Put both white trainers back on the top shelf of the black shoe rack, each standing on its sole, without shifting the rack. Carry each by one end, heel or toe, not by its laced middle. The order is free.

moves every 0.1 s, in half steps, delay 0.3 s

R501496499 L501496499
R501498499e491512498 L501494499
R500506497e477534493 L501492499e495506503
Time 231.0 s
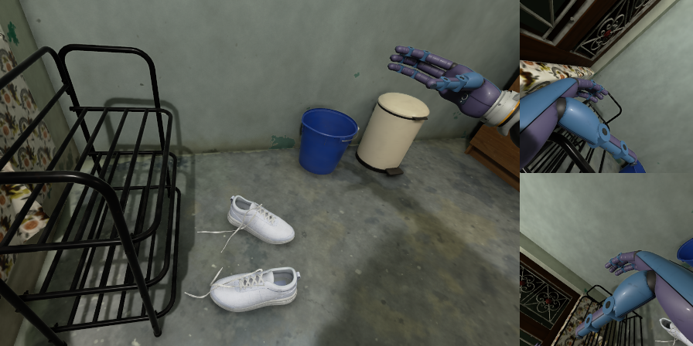C540 R574535373401487499499497600116t515473639i523611642m506611642r489611637e690565249 L404544321559493581581497441116t515527639i523389642m506389642r489389637e448582161

R500514497e467552489 L500492497e489514501
R500522497e464560489 Le483522501
R501526499e464564489 Le479526503
R501532499500500500500e463568491 Le476532503
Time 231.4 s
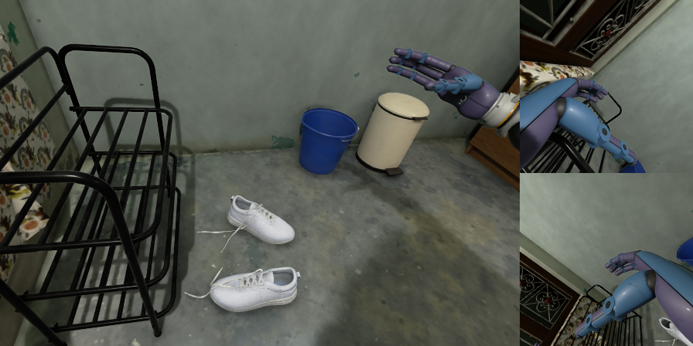C540 R574537373401487499499497600116t515473639i523611642m506611642r489611637e686571247 L404544321559493581581497441116t515527639i523389642m506389642r489389637e447583161

R501534499e464570492 Le475534504
R500534497e466570493 Le476538506
R500532497e469566496 Le479538508
R501532499e470562497 L501494499e481536510
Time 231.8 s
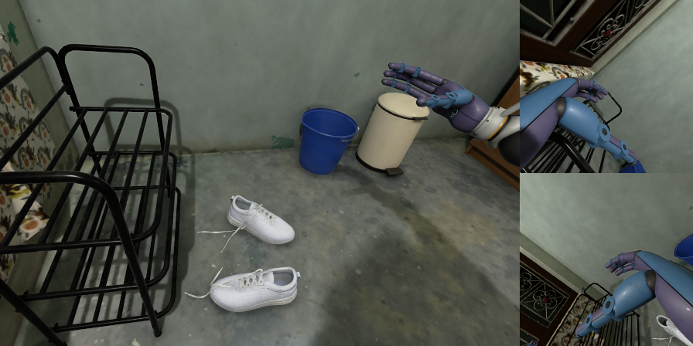C540 R574544373401488499499498600116t515473639i523611642m506611642r489611637e681581245 L404544321559493581581497441116t515527639i523389642m506389642r489389637e444588161

R501526499e470556497 L501494499e483532509
R501520499e473550500 L501496499e488528508
R501512499e476540500 Le492522506
R500506497e476532500 L501498499
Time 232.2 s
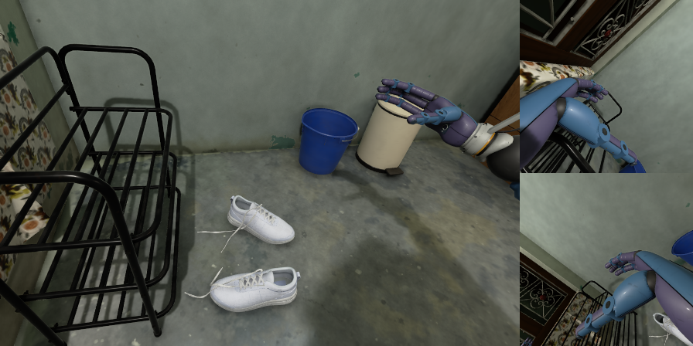C540 R574553373401488499499498600116t515473639i523611642m506611642r489611637e672598243 L404544321559493581581497441116t515527639i523389642m506389642r489389637e438597162

Re480520501
hold
hold
R501498499
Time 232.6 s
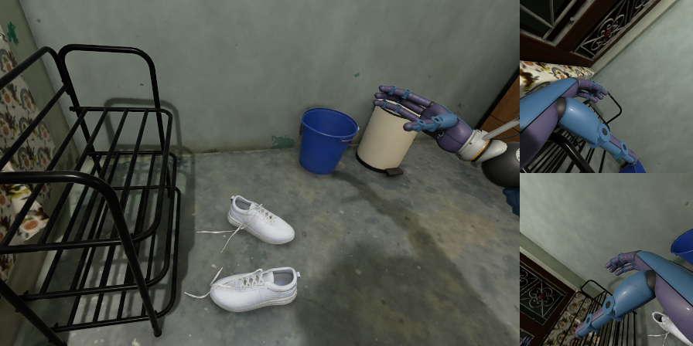C540 R574555373401487499499498600116t515473639i523611642m506611642r489611637e669604243 L404544321559493581581497441116t515527639i523389642m506389642r489389637e436600163

hold
R500500500t500502501i500498500m500498500r500498500
R494508503500502497500t500504502i500495500m500495500r500495500
R486520509500502492500i500495500m500495500r500495500
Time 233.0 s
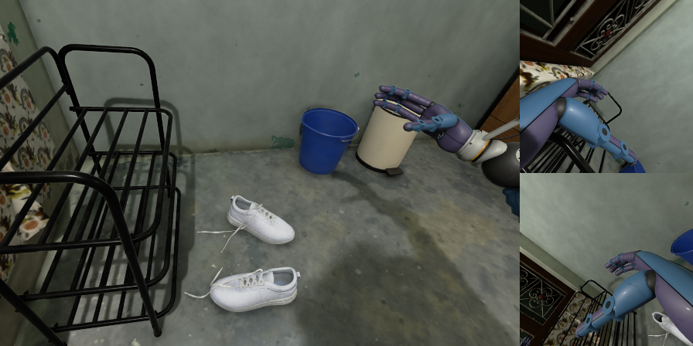C540 R574555373401487499499498600116t515473639i523611642m506611642r489611637e667605243 L404544321559493581581497441116t515527639i523389642m506389642r489389637e436600163

R477538519499504486500t500501500i500499500m500499500r500496500
R469556528498508482500t500510503i500494501m500496500
R459570536496510478500t500501501i500499500m500498500
R454576539496510475500m500499500
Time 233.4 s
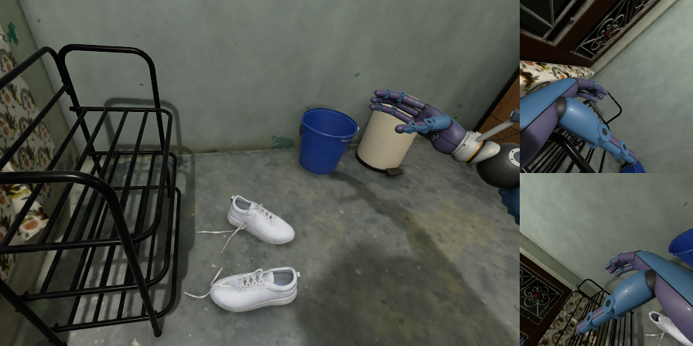C540 R572559375400492500500498600114t515477640i523606642m506606642r490607637e669604244 L404544321559493581581497441116t515527639i523389642m506389642r489389637e436600163

R451578542497510473500e494508551
R451578542497512470500e448548539
R450578543497512470500e416570529
R450578543496512472500e404576529
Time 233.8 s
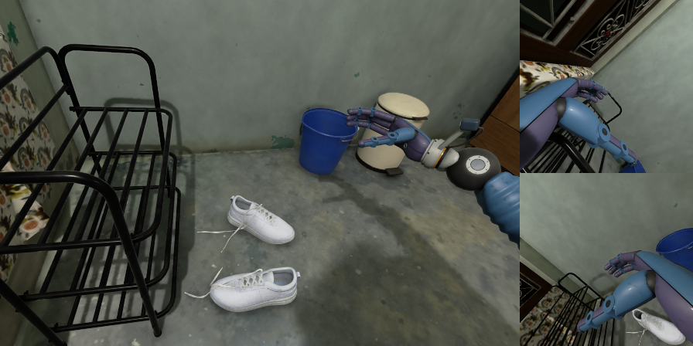C540 R563576384401508507507500600111t515479641i523604642m506605642r490605637e675599253 L404544321559493581581497441116t515527639i523389642m506389642r489389637e436600163

R447576544496512472500e399570530
R448578545496512469500
R445574545496512469500
R447574546497512470500
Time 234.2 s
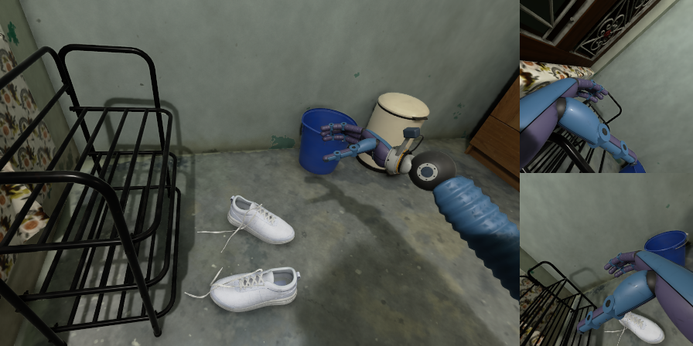C540 R551597395406531515516500599112t515478641i523605642m506605642r490605637e656614261 L404544321559493581581497441116t515527639i523389642m506389642r489389637e436601163

R444576546496512472500
R444576546494512471500e413532539
R444574546496512469500e439518552
R444574546497512470500e437516551
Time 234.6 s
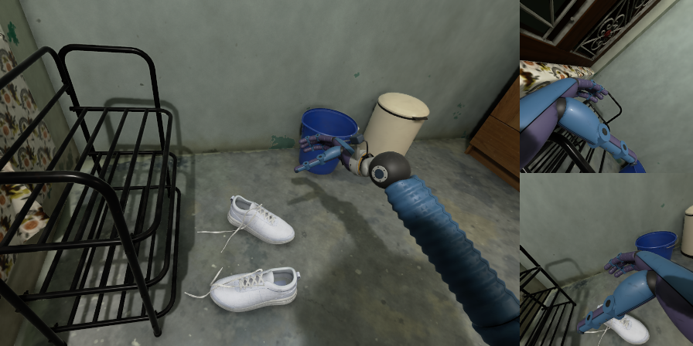C540 R541613404415548521523499597112t515478641i523605642m506605642r490605637e641623266 L404544321559493581581497441116t515527639i523389642m506389642r489389637e436600163

R444576546497510470500e414522541
R444574546496510472500e401520537
R444574546496512472500e400516536
R443576545497512470500e398512537
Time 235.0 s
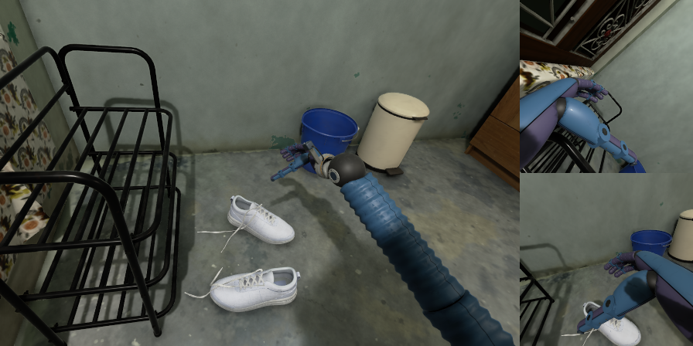C540 R529631415429565525531497595112t515478641i523605642m506605642r490605637e625628276 L404544321559493581581497441116t515527639i523389642m506389642r489389637e436600163

R443578545497512470500e398508537
R447580544497512473500e414500544
R454584536496510475500e433494544
R462586530496508478500e454490547
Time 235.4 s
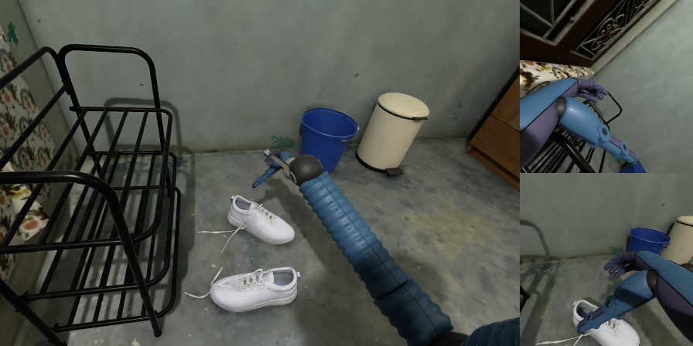C540 R516652427449581528538492592112t515478641i523605642m506605642r490605637e600632286 L404544321559493581581497441116t515527639i523389642m506389642r489389637e436600163

R474580520498506482500e463492534
R486568512499506486500e467496519
R493546505
R499526501500502497500
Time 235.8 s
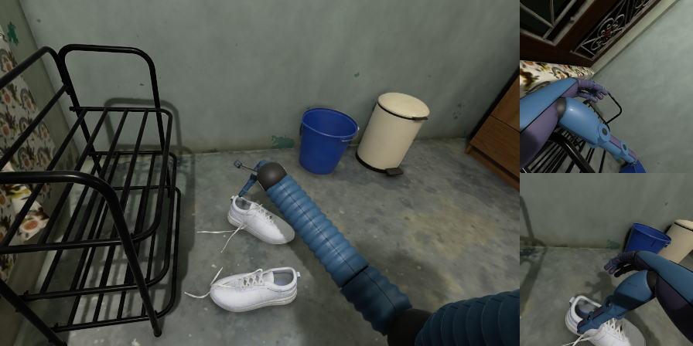C540 R509669433463588529542488590112t515478641i523605642m506605642r490605637e590630293 L404544321559493581581497441116t515527639i523389642m506389642r489389637e436600163

R500510500
hold
hold
hold
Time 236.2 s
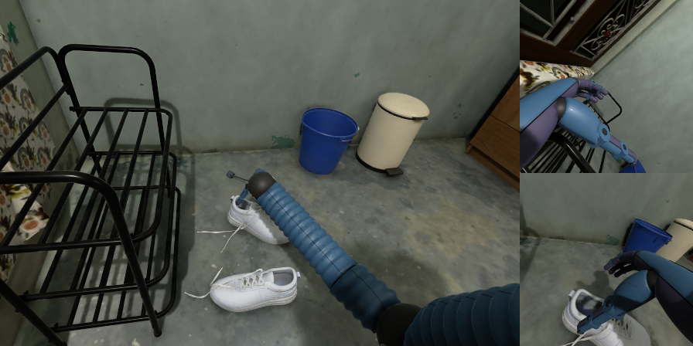C540 R508679434468590529543486589112t515478641i523605642m506605642r490605637e586630296 L404544321559493581581497441116t515527639i523389642m506389642r489389637e436600163

hold
R501494499
R501492499
R501492499
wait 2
R499504501
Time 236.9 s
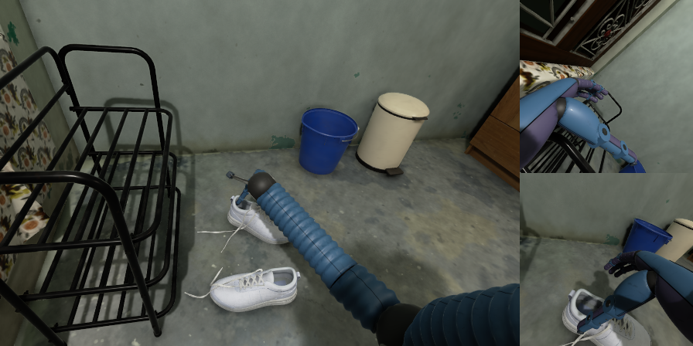C540 R508679434468590529543486589112t515478641i523605642m506605642r490605637e586630296 L404544321559493581581497441116t515527639i523389642m506389642r489389637e436600163

R493516505
R489534509500498500500
R486552512
R484566512500498500500
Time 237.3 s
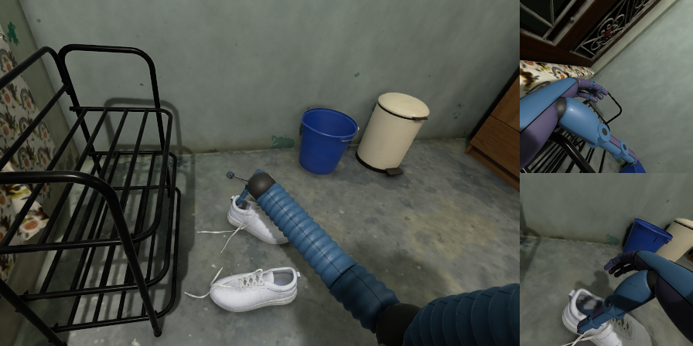C540 R508680435468590529543486589112t515478641i523605642m506605642r490605637e585630296 L404544321559493581581497441116t515527639i523389642m506389642r489389637e436600163

R484574512t500502500i500498500m500498500r500498500
R489574509t500505500i500495500m500495500r500495500
R490566508501498501500t500505500m500495500r500495500e474490522
R494554503t500502500i500499500m500499500r500496500e478490521
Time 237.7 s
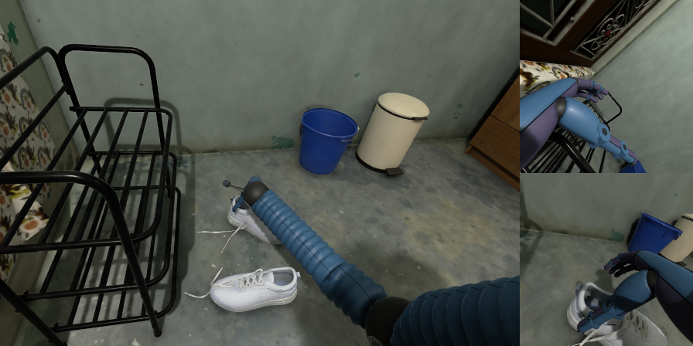C540 R505693437468590528542487590112t515478641i523605642m506605642r490605637e581629298 L404544321559493581581497441116t515527639i523389642m506389642r489389637e436600163

R499540501t500508502i500496500m500498500e480492517
R500524500t500501500i500498500e482494511
R501512501e489498509
hold
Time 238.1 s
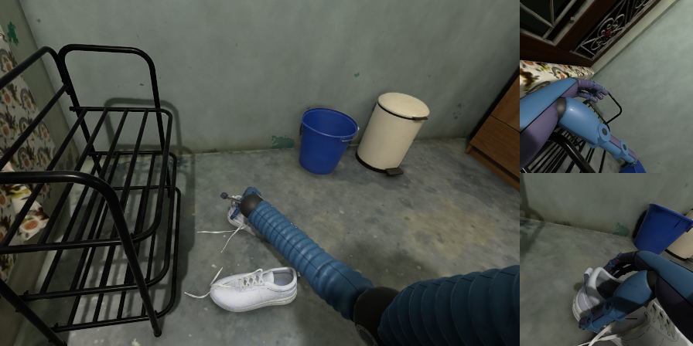C540 R503708439467590528541486590102t515484641i523601642m506601642r490600637e575627302 L404544321559493581581497441116t515527639i523389642m506389642r489389637e436600163

R500496500
Rt500502500i500498500m500498500r500498500
Rt500503503i500495500m500495500r500495500
Rt500506500m500495500r500495500
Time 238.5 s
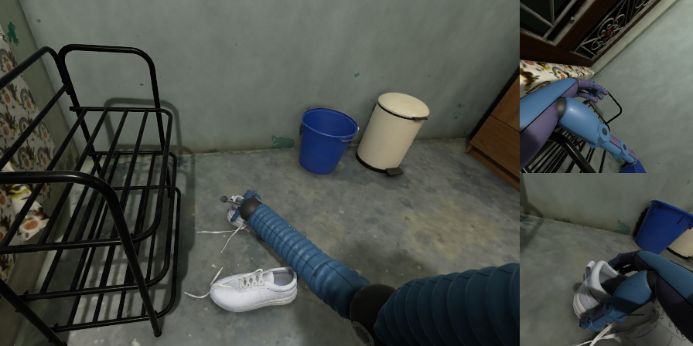C540 R503711439467590528541486590099t515485641i523598642m506599642r490599637e573627303 L404544321559493581581497441116t515527639i523389642m506389642r489389637e436601163

Ri500495500m500495500r500495500
Rt500506498i500495500m500495500r500495500
Rt500502499i500495500m500495500r500495500
Ri500495500m500495500r500495500
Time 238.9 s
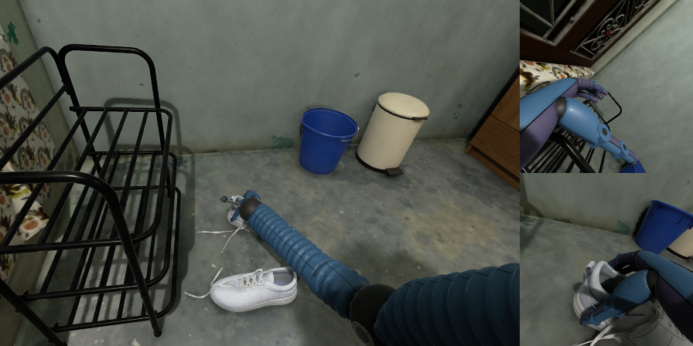C540 R503711439467590528541486590089t515490643i523594642m506594642r490594637e573627303 L404544321559493581581497441116t515527639i523389642m506389642r489389637e436600163

Rt500502498i500495500m500495500r500495500
Rt500502502i500499500m500499500r499500500
Rt499518507i500491499m500494499r500498500
Rt499532507i499483498m500490498r500496500
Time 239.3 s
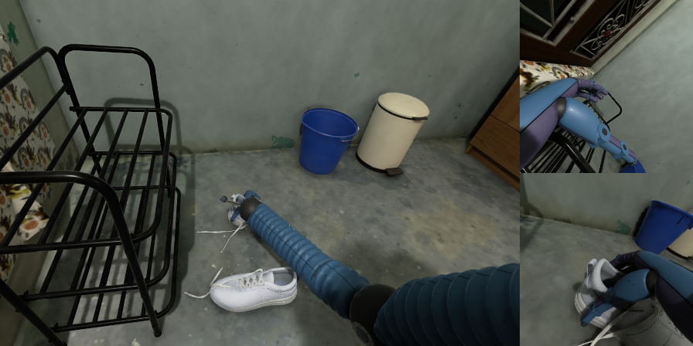C540 R503711439467590529541486590088t516487641i523589642m506591643r490590638e573627303 L404544321559493581581497441116t515527639i523389642m506389642r489389637e436600163

R500494500500500500500t500540503i498477497m500487498r501494500
Rt500533501i498477496m500485497r500493499
Rt501530500i498476496
hold
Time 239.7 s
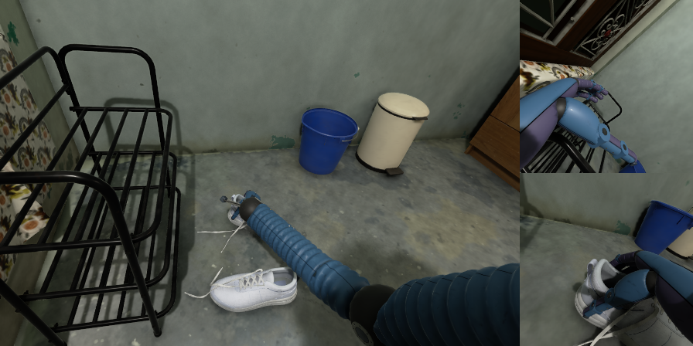C540 R503711439468590529541486590071t515501647i523586642m506588642r489589638e573627303 L404544321559493581581497441116t515527639i523389642m506389642r489389637e436600163

Rt501529501
hold
R500494500
R500484500
R500468500
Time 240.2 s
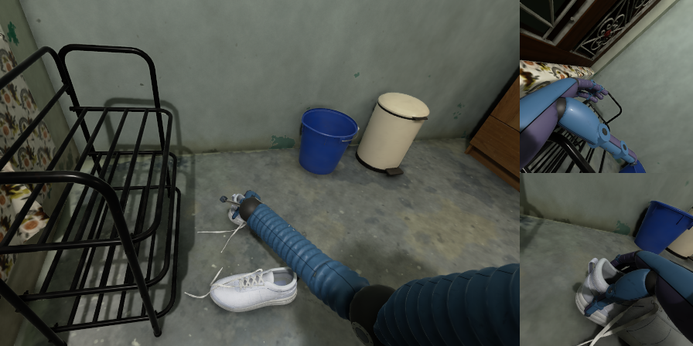C540 R503711439468590529541486590071t515502645i522586642m506588642r489588637e573627303 L404544321559493581581497441116t515527639i523389642m506389642r489389637e436600163

R500440500500498500500
R500418500
R500398500500496497500
R499384499500492497500e537498507
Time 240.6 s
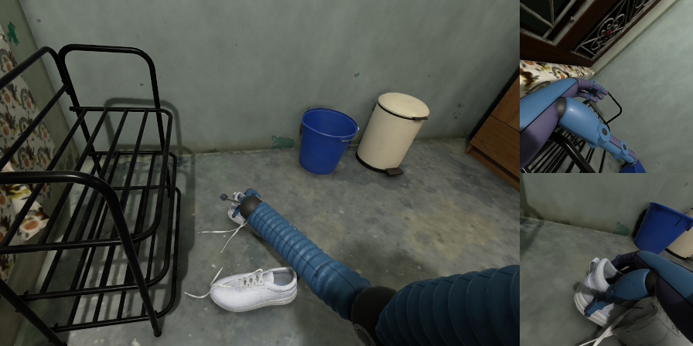C540 R503707439467590529541486590071t515502645i522587642m505588642r489588638e574627302 L404544321559493581581497441116t515527639i523389642m506389642r489389637e436601163

R493380499500490497500e539496517
R487382499497488497500
R480384495498486496500
R474382498500486497500
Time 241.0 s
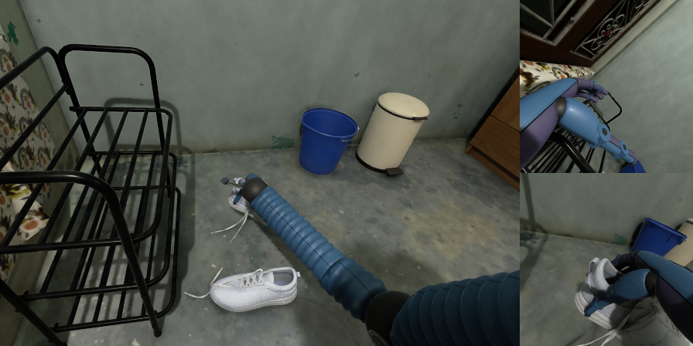C540 R502682439467590528537485592071t515502645i522587642m505588642r489588638e583628302 L404544321559493581581497441116t515527639i523389642m506389642r489389637e436600163

R467386497498486496500e504484537
R463388496498484496500t500529501e503480544
R460388493498482496500e498480544
R460388496498482496500e492480547
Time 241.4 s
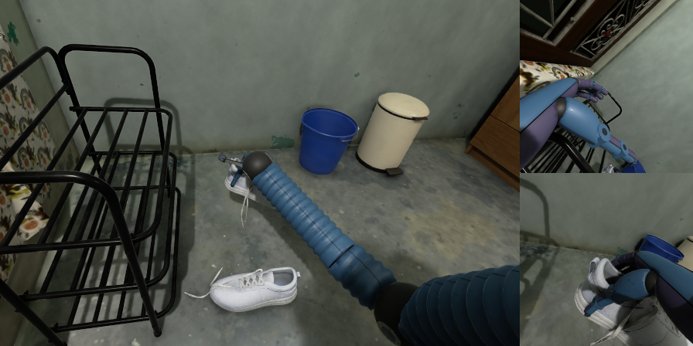C540 R498662438466591524528486595071t515502645i522587642m505588642r489588638e586627305 L404544321559493581581497441116t515527639i523389642m506389642r489389637e436601163

R457388496501484496500t501529502e487476550
R457388496501484496500
R456388495498482496500
R456388495498482496500
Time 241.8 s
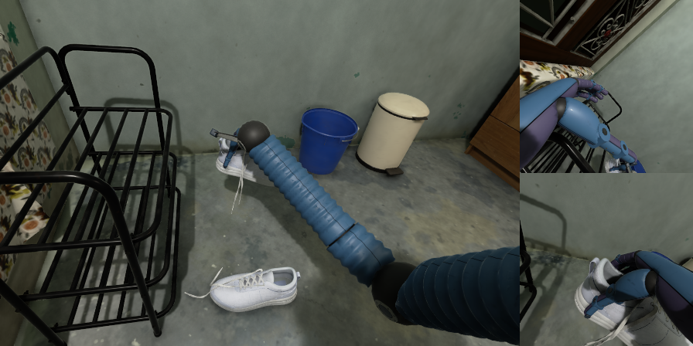C540 R488636437466592519515485598073t514500644i522587642m505588642r489588638e586622316 L404544321559493581581497441116t515527639i523389642m506389642r489389637e436601163

R456388495498482496500
R459388495500482497500e472464558
R459388495501482496500e470460557
R459390495501484496500e463458556
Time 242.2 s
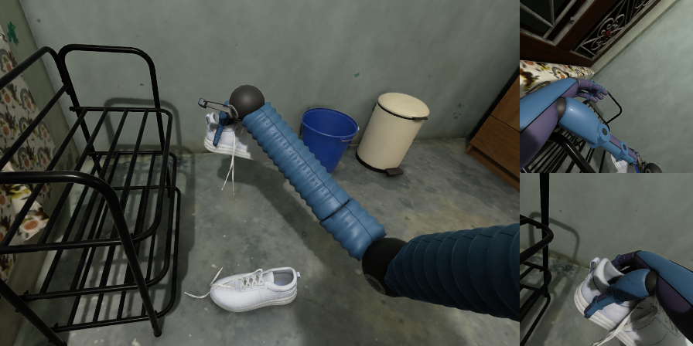C540 R479617436466593515503485599073t515500645i522587642m505588642r489588638e582617324 L404544321559493581581497441116t515527639i523389642m506389642r489389637e436600163

R462398495498486496500e461458548
R469416496498488496500e465464541
R479436497500490497500
R486458498501494499500
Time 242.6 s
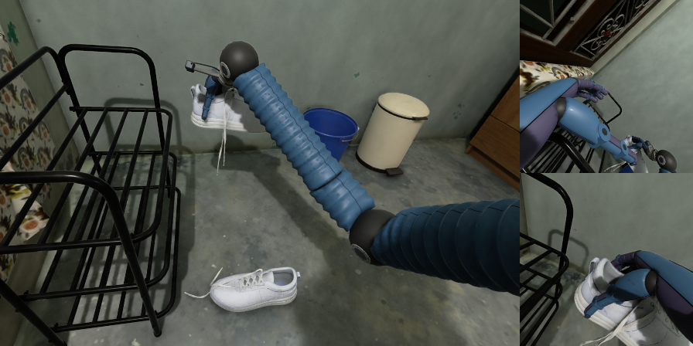C540 R470594435466593511491485598073t515500645i522587642m505588642r489588638e576609336 L404544321559493581581497441116t515527639i523389642m506389642r489389637e436600163

R493476499
hold
hold
R503494497500500497500
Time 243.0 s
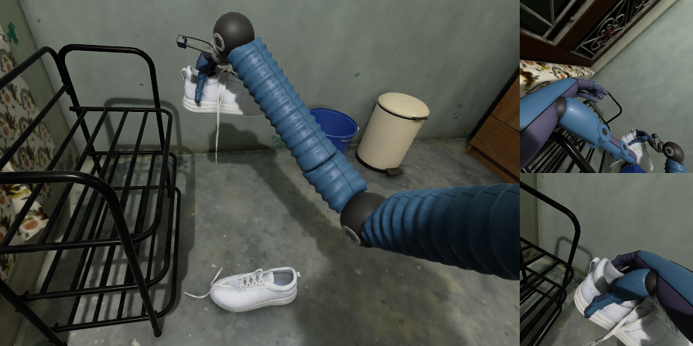C540 R466584434467594509485486598073t515500645i522587642m505588642r489588638e571603342 L404544321559493581581497441116t515527639i523389642m506389642r489389637e436601163

hold
hold
hold
hold
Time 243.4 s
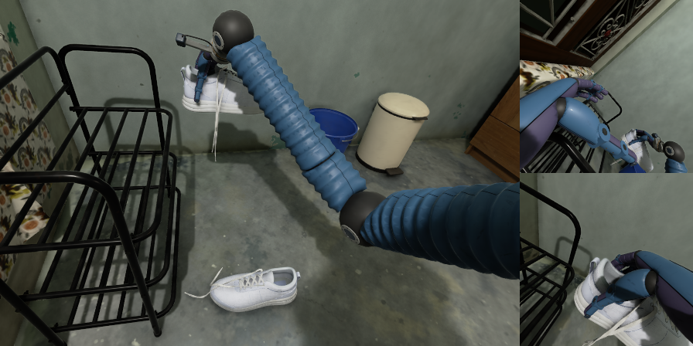C540 R466583434467594508484486598073t515500645i522587642m505588642r489588638e570603343 L404544321559493581581497441116t515527639i523389642m506389642r489389637e436600163

hold
hold
hold
hold
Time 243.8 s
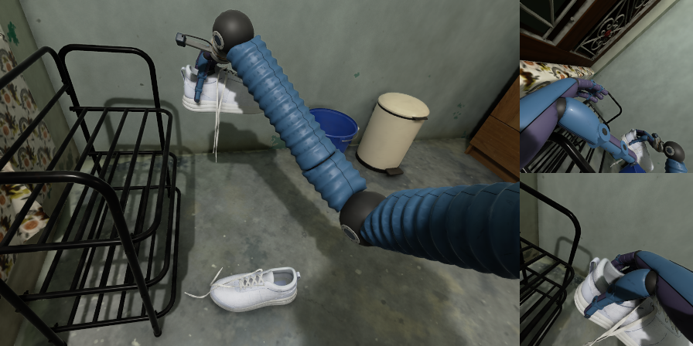C540 R466583434467594508484486598073t515500645i522587642m505588642r489588638e570603343 L404544321559493581581497441116t515527639i523389642m506389642r489389637e436600163

hold
hold
hold
hold
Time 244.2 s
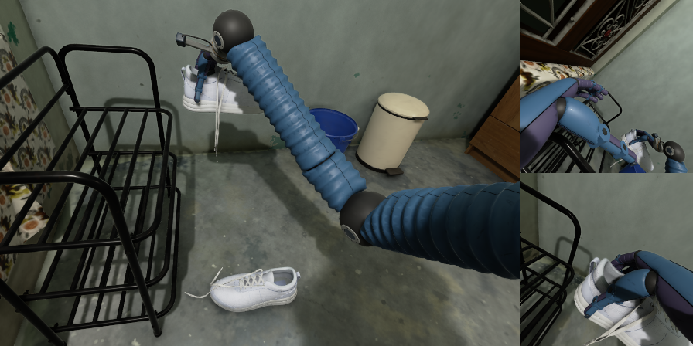C540 R466583434467594508484486598073t515500645i522587642m505588642r489588638e570603343 L404544321559493581581497441116t515527639i523389642m506389642r489389637e436600163

hold
hold
hold
hold
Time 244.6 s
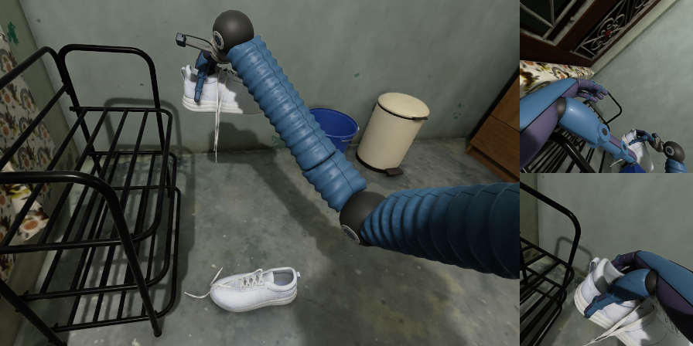C540 R466583434467594508484486598073t515500645i522587642m505588642r489588638e570603343 L404544321559493581581497441116t515527639i523389642m506389642r489389637e436600163

Rt501528502
R496494499
R484494496501498499500
R467492492503498500500
